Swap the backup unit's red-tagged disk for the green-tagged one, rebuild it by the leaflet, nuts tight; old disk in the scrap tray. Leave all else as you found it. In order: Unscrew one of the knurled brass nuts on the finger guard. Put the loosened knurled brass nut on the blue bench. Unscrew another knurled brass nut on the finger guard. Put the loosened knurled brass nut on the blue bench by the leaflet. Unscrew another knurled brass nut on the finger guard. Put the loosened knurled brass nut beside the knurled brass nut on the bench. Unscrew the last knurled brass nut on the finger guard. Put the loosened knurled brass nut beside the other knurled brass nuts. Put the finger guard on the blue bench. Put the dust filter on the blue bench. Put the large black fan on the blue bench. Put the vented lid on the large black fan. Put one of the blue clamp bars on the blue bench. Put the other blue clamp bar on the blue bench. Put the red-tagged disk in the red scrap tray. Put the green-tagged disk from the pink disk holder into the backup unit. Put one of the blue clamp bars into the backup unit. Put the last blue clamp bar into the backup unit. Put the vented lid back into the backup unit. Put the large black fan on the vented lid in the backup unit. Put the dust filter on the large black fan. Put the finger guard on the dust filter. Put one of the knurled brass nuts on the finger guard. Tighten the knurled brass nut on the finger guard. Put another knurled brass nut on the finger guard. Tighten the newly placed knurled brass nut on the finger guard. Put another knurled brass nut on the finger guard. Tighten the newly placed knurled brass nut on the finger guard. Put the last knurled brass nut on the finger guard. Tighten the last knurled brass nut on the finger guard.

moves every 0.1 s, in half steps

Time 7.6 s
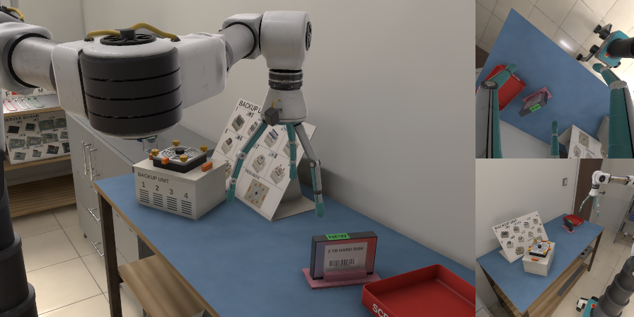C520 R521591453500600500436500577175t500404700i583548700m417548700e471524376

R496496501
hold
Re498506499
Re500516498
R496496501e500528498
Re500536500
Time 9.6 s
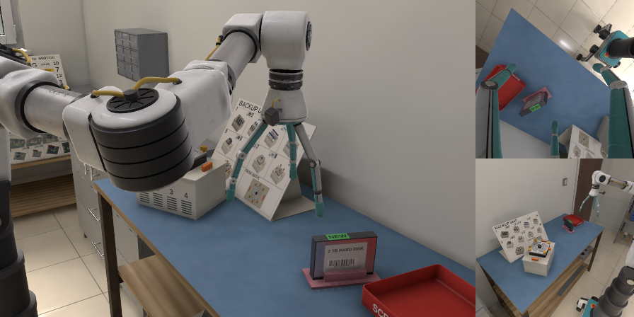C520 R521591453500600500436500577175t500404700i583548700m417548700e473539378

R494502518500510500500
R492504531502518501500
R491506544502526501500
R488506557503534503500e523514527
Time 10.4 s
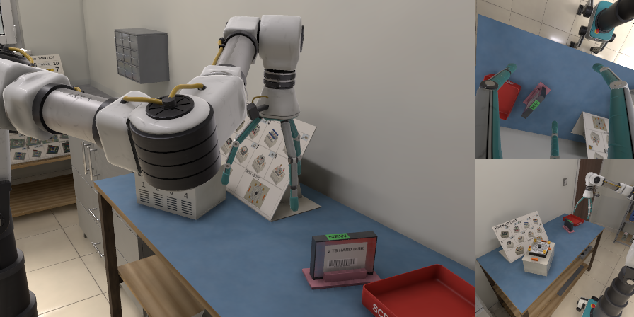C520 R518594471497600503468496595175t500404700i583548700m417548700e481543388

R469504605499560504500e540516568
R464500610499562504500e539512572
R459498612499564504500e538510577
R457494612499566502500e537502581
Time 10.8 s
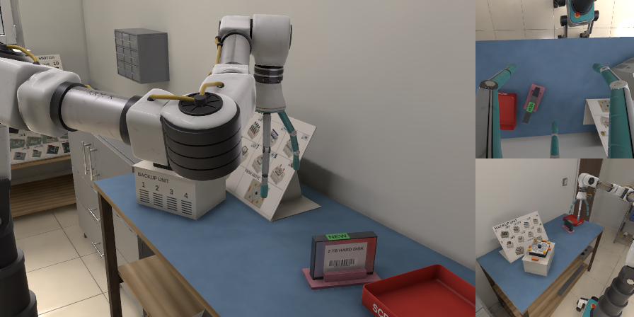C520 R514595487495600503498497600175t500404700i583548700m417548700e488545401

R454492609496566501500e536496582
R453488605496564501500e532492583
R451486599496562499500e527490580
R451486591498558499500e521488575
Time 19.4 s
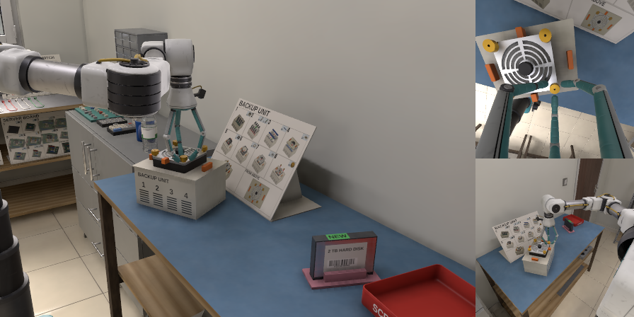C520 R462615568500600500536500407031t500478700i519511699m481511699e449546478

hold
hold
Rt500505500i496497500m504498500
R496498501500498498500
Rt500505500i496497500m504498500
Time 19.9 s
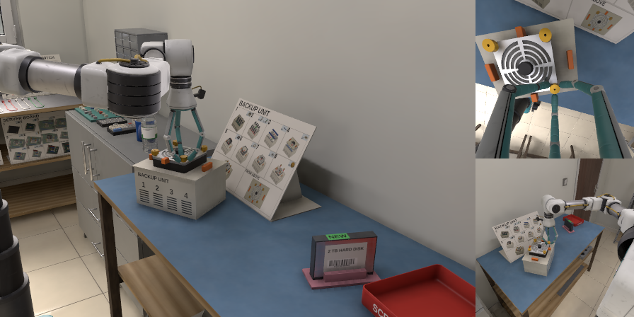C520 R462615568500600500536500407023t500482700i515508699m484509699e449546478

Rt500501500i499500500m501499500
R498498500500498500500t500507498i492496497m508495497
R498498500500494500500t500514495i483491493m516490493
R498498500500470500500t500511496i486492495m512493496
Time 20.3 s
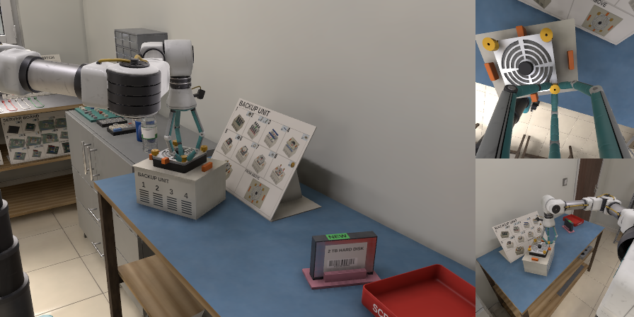C520 R462615568500600500539500408016t500486699i513508699m488506698e449546478

R498496500500440500500t500511496i485491494m513493495
R498496500500402500500t500512496i484490494m515493495
R498496500500372500500i485489494e499496496
R496496501500352500500i486489494m516495494
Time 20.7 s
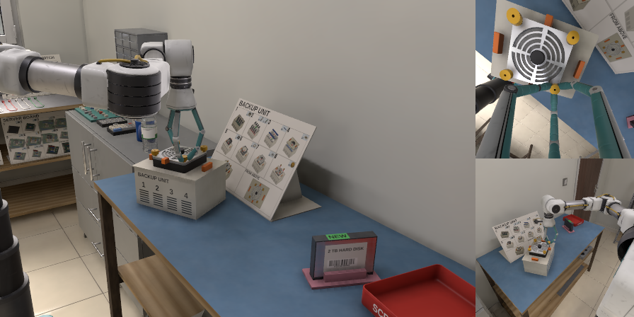C520 R462615568500600500581500441016t500486698i512508699m487506698e449546478

R496496501500344500500
R496496501500340500500t500514495i483487492m518493493e499496496
R496496501500340500500t500515495i481485491m521491492
R496496501500340500500t500517494i478484490m523490491
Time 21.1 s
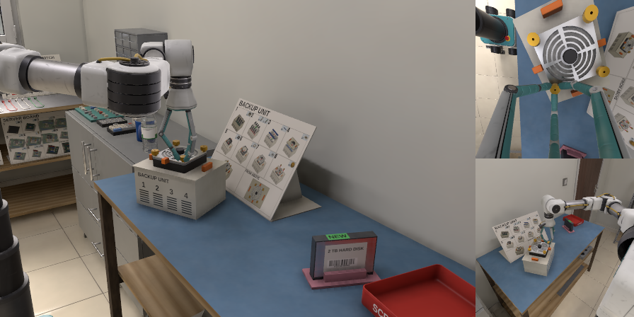C520 R462615568500600500597500526015t500486698i512508699m488506698e449545478

R496496501500340500500e499494496
R496496501500340500500
R496496501500340500500
R496496501500340500500e500496498
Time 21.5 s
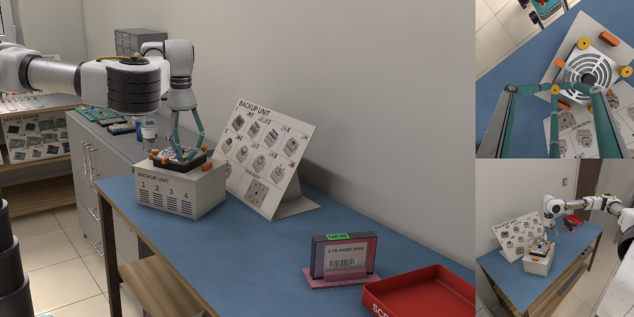C520 R462615568500600500540500592015t500487698i512508699m488506698e449545478

R496496501500340500500i479483490m524491490
R494496501500340500500
R494496501500340500500e500496498
R494496500500340500500
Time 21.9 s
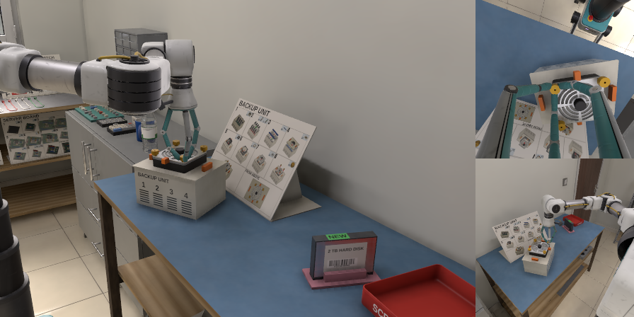C520 R462615568500600500453500588015t500487698i512508699m488506698e449544478

R494496500500340498500
R494496500500340498500e500496498
R494496500500340498500
R496496499500340500500m524492490
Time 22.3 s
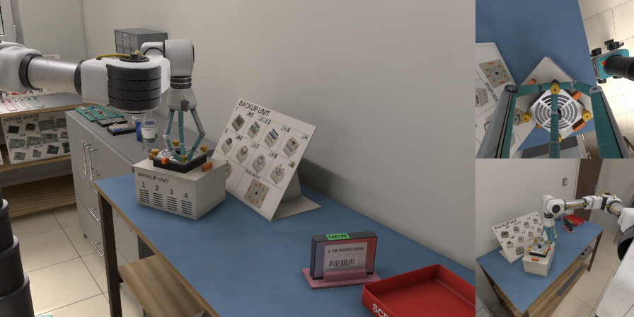C520 R462615569500600500402500519015t500486698i512508699m488506698e449544478

R496496499500340500500e500496498
R496496499500342500500
R495494497500342498500
R495494497500340498500
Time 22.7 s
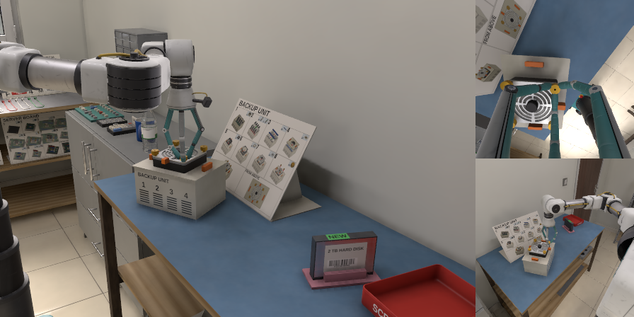C520 R462615569499600500424500435015t500486698i513507699m489507698e449543478

R498496499500348498500e500496498
R498496499500390498500
R498496499500438498500
hold
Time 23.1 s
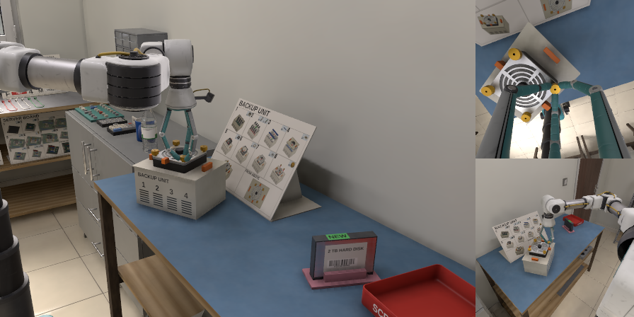C520 R462615569500600500473500404015t500486698i513507699m489507698e449543478

R500496498500494500500
hold
hold
Rt500508497i488492495m512496496
R498496499500508500500t500501500i500500501m501500500
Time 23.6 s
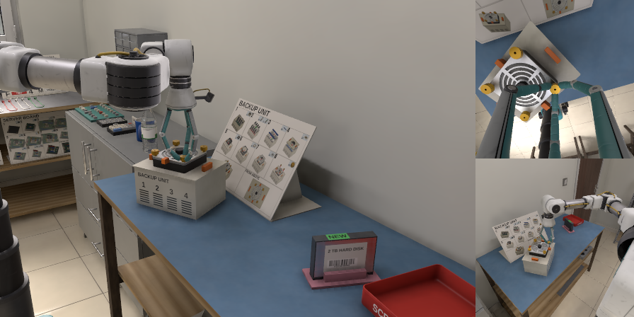C520 R462615569500600500474500403015t500486698i513507699m489507698e449543478

R498496499500548500500t500499500i501500500m499500500
R498496500500596500500t500499500i501501500m499501500
R498496500500632500500t500499499i501501499m499501499e500500498
R498496500500648500500t500499500i502502500m498501500
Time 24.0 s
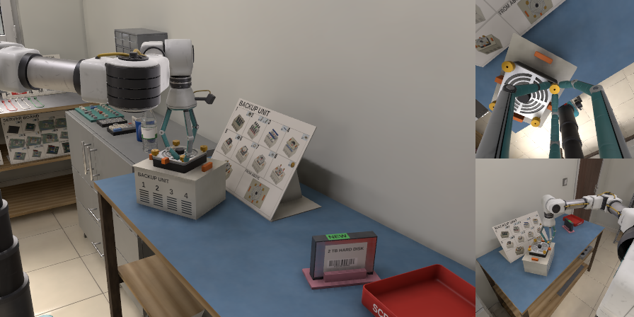C520 R462615568500600500438500422020t500483699i515508699m487508698e449543477

R496496501500652500500t500499500i502501500
R496498501500654500500m499500500
R496498501500656500500e499500496
R496498501500656500500
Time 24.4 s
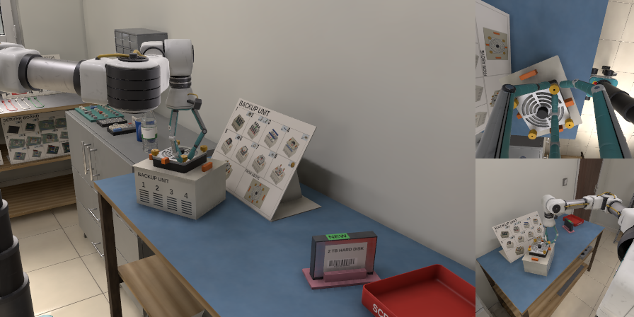C520 R462615568500600500401500485023t500482699i517509699m485509698e449544477

R496496501500656500500t500498500i501501500m498501500
R496498501500654500500m498501501
R498498500500654500500m498501501
R499496502500654500500t500499501e500500498
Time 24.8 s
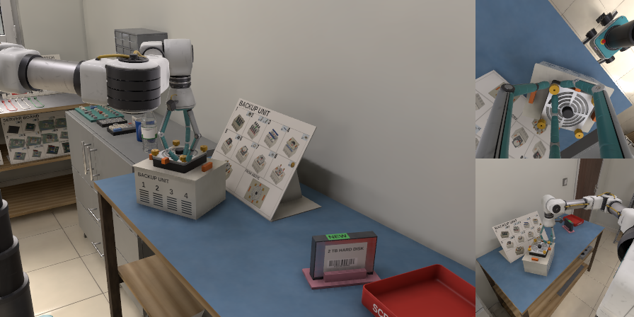C520 R462615568500600500432500574027t500480699i518510699m483510699e449544477

R496496501500654502500
R496496501500654502500i500501500m499500500
R496498501500656500500
R498498500500656500500e499500494
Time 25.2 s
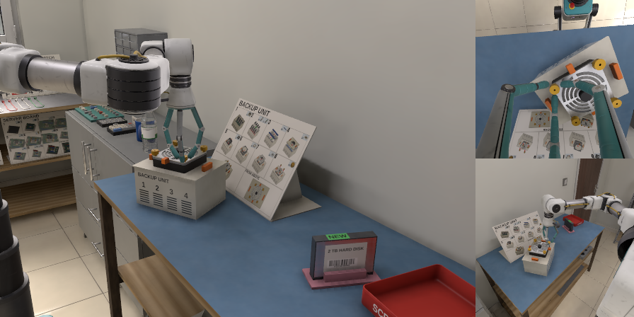C520 R462615568500600500512500599028t500479700i518510699m482510699e449544478

R496498501500656500500
R496498501500654500500
R496498501500654500500
R498498500500654500500
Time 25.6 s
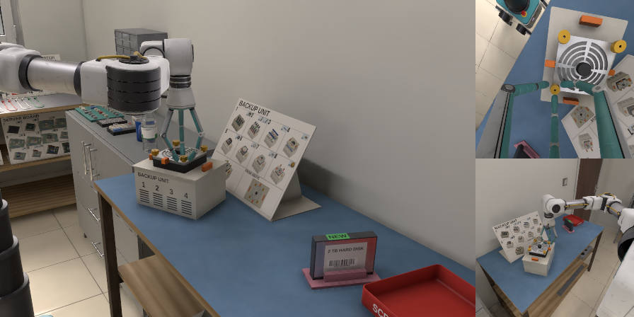C520 R462615568500600500584500554029t500479700i518511699m482510699e449545478

R498498500500654500500e499502494
R496496501500654500500
R496496501500654500500
R496496501500656500500
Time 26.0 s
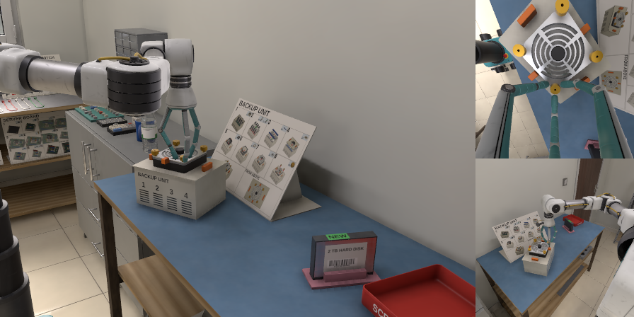C520 R462615568500600500596500471029t500479700i518511699m482510699e449545478

R498498500500656500500e498500492
R498498500500648500500
R498498500500606498500
R496498501500560498500
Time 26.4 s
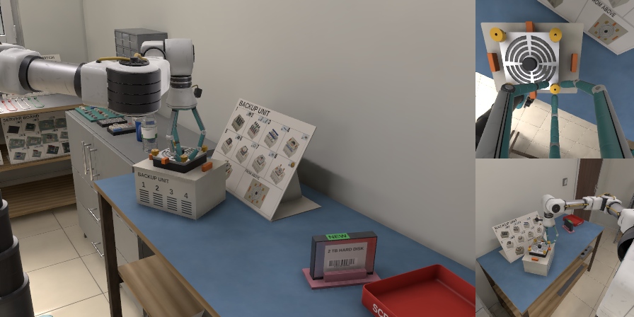C520 R462615568500600500545500411029t500479700i518511699m482510699e449545478

hold
hold
hold
hold
Rt500505500i496498500m504498500
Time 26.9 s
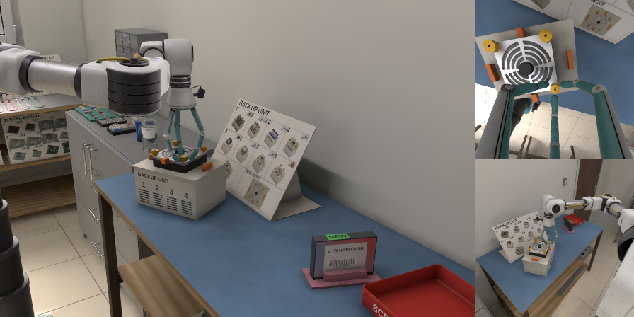C520 R462615568500600500536500407029t500479700i518511699m482510699e449546478

R498496500500498500500
Rt500505500i497498500m504498500
R498496500500492500500t500503499i497498499m503499499
R496498501500452500500t500508497i491494497m509495497
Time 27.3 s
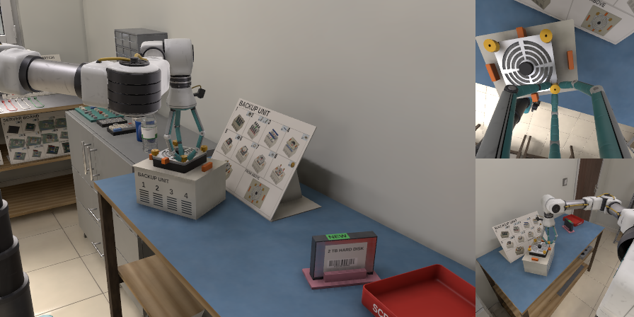C520 R462615568500600500537500407019t500484700i514509699m486508699e449545478

R496498501500402500500t500511496i487492495m512493495
R496498499500364500500
R496496499500346500500m512495496e499494494
R498496500500342500500t500510497i488491495m513495496
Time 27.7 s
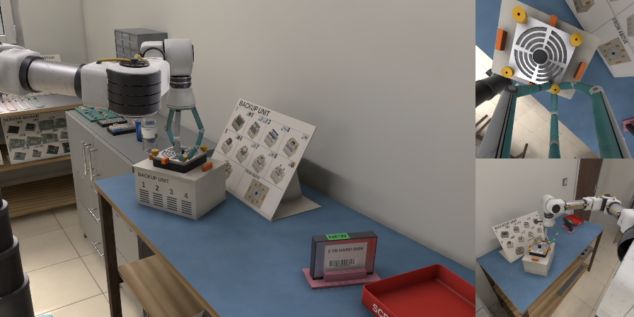C520 R462615568500600500584500446016t500486699i512509699m487506698e449546478

R498496500500340500500t500511496i486489494m515494495
R498496500500340500500t500513495i484488493m517493493
R496496501500340500500e500498498
R496496501500340500500m518493493
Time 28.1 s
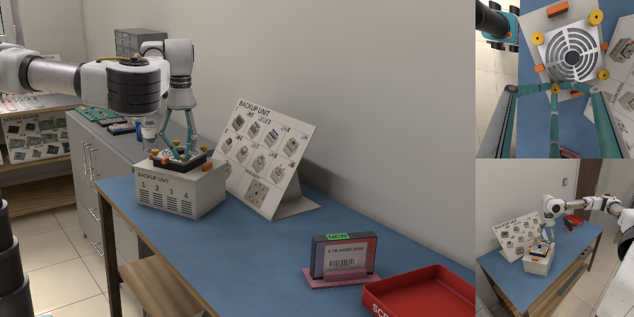C520 R462615568500600500595500533015t500487698i512509699m488506698e449545478

R497496503500340500500t500512496i484487493
R497496503500340500500e500496498
R497496503500340500500
R495496503500340500500
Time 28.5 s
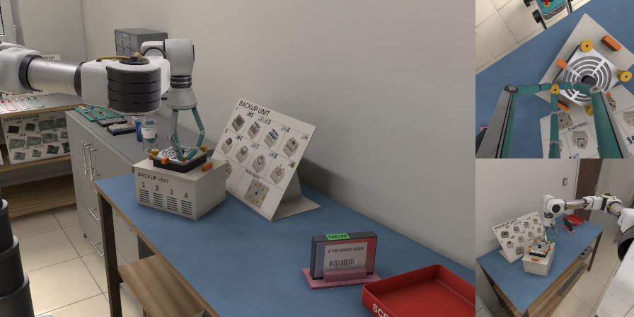C520 R462615568500600500534500594015t500487698i512508699m487506698e449545478

R494496501500340500500e500496498
R494496501500340500500
R494496501500340500500i485487493m518494493
R494498501500340500500e499496496
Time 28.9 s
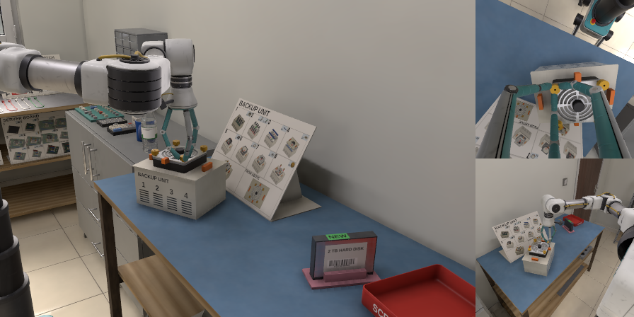C520 R462615568500600500447500585015t500486698i512508699m487506698e449544478

R494498501500340500500
R494498501500340500500
R494498500500340500500m518495494e499498496
R494496500500340500500
